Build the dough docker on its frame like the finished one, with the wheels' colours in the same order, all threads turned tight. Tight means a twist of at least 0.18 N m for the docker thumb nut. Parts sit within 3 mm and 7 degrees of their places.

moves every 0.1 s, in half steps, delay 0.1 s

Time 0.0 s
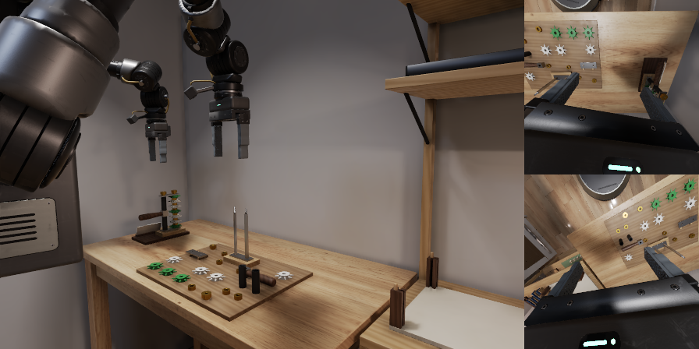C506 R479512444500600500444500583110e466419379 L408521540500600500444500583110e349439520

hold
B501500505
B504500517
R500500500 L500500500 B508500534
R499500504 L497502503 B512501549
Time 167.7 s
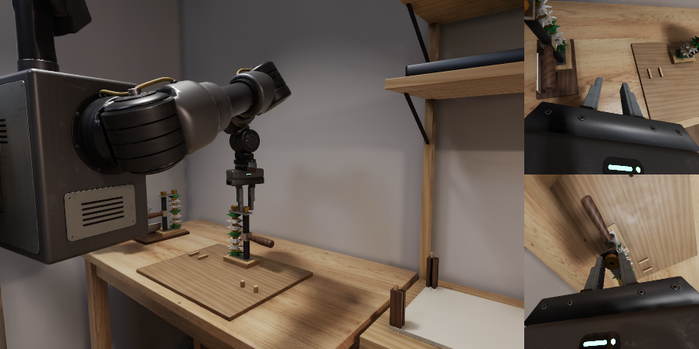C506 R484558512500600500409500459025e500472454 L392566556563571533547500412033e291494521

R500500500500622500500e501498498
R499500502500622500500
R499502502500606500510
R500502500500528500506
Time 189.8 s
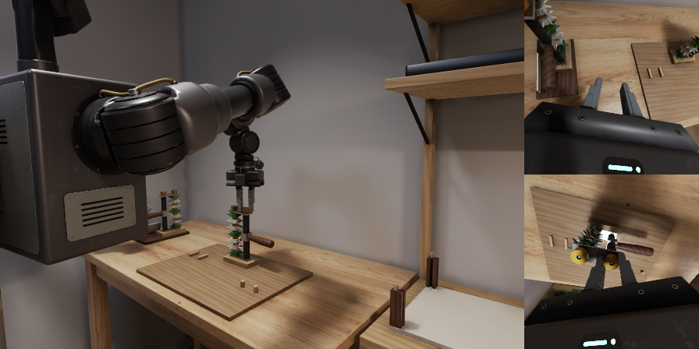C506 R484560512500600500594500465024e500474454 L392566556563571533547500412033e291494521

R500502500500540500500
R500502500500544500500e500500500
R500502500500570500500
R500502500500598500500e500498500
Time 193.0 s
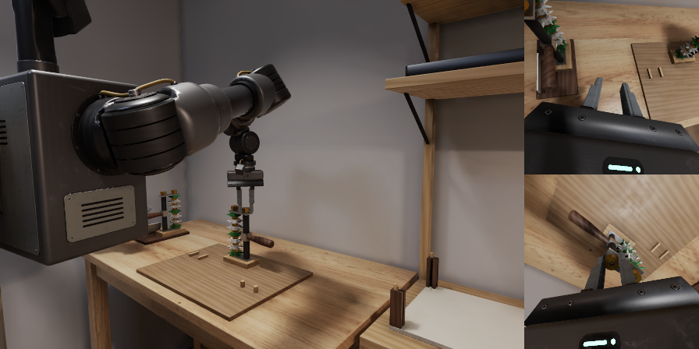C506 R484560512500600500401500489024e500474454 L392566556563571533547500412033e291494521

hold
R500500500500502500510
R500500500500502500508
hold
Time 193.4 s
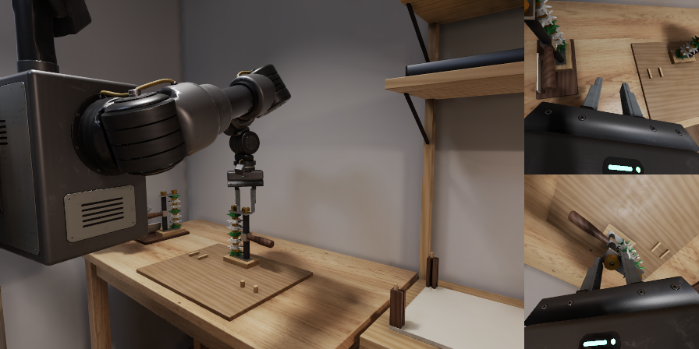C506 R484560512500600500401500490034e500474454 L392566556563571533547500412033e291494521

hold
hold
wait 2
R502474494e497470492
R504448484e501448481
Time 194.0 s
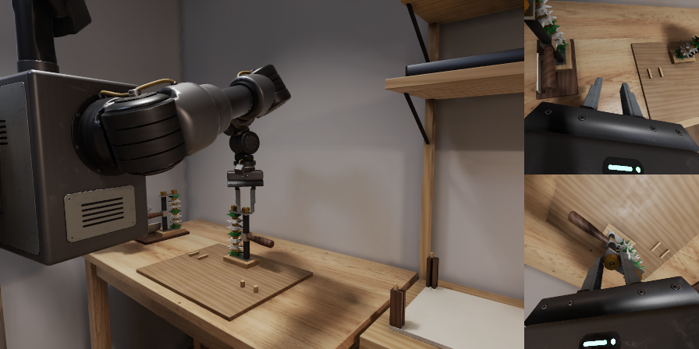C506 R484560512500600500400500490032e500474454 L392566556563571533547500412033e291494521

R512432455
R518440423500500500538e555440438
R525448400e570442423
R528456393
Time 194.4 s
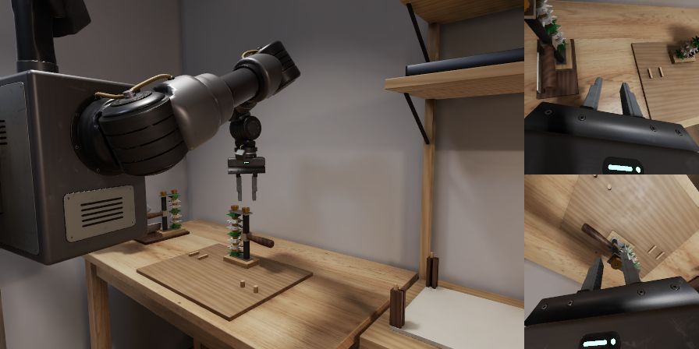C506 R486548502500600500400500490036e505463447 L392566556563571533547499412033e291494521

R526460392
R523464399e549452416
R518470417e533456429
R514476439e522468446
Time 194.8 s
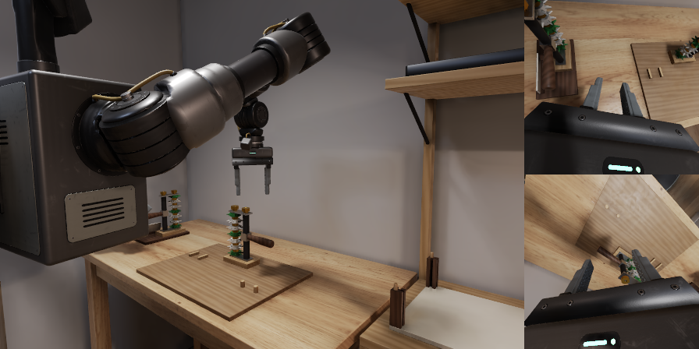C506 R492540481500600501400500490070e518454430 L393566556563571533547500412033e291494521

R507488466
hold
hold
hold
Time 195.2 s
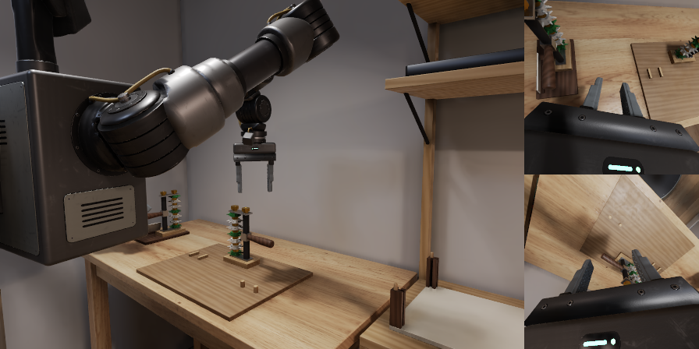C506 R493538475500600500400500490070e521450423 L392566555563571533547500412033e291494521

hold
hold
hold
hold
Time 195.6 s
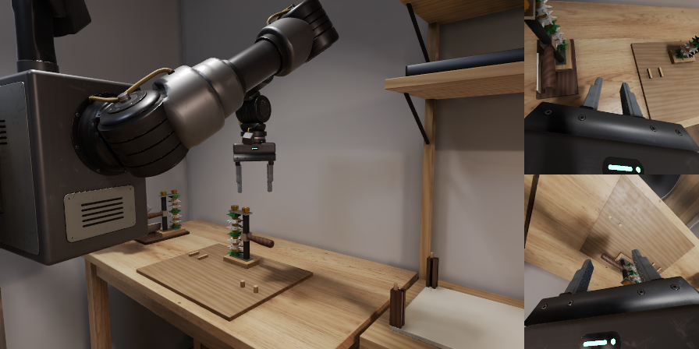C506 R493538475500600500400500490070e521450423 L392566555563571533547500412033e291494521

hold
hold
hold
hold
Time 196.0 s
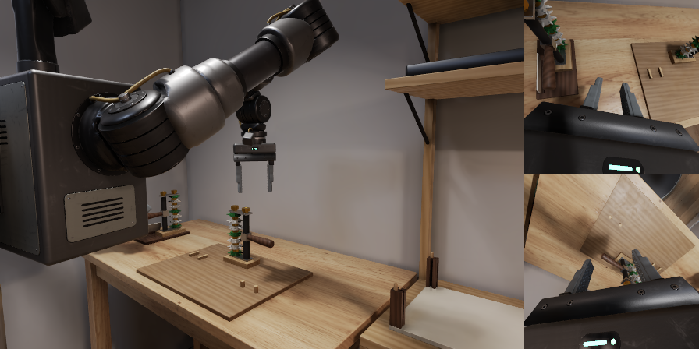C506 R493538475500600500400500490070e521450423 L392566556563571533547500412033e291494521

hold
hold
hold
hold
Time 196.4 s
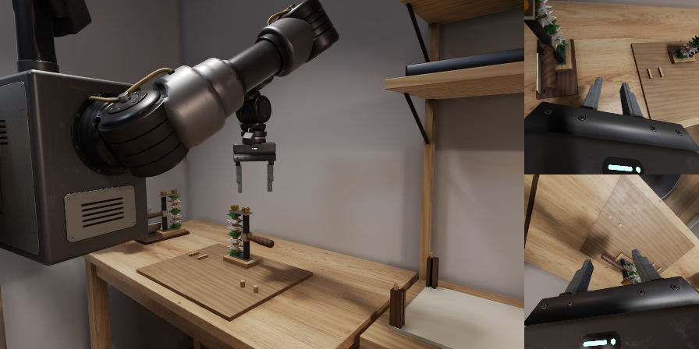C506 R493538475500600500400500490070e521450423 L392566556563571533547500412033e291494521

hold
hold
hold
hold
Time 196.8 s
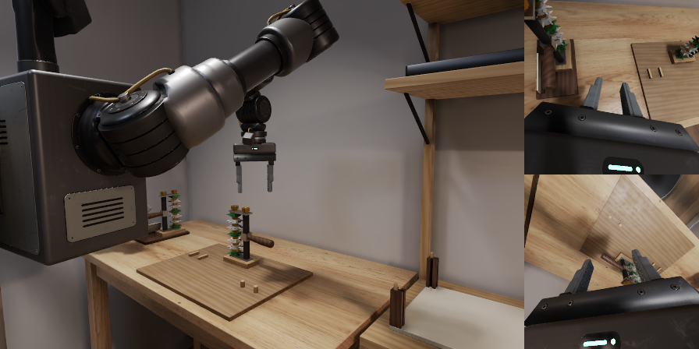C506 R493538475500600500400500490070e521450423 L392566556563571533547500412033e291494521

done
